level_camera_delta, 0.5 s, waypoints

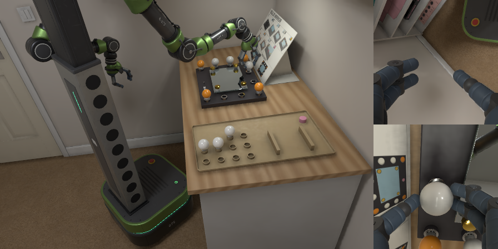R 255 712 1418, 0 100 1, -97 0 -24, 38, tips 0 -28 145, 12 27 147, -12 26 147. L -451 752 1448, 30 92 25, -70 39 -60, 46, tips 0 32 145, 12 -31 147, -12 -30 147. Base. Camera 1594, -7 61 79, 99 12 0

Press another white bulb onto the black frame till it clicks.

R500507500499501500483t500528489i500477493m500478493 L500500500500500500501t500501500i500500500m500500500 B500500500
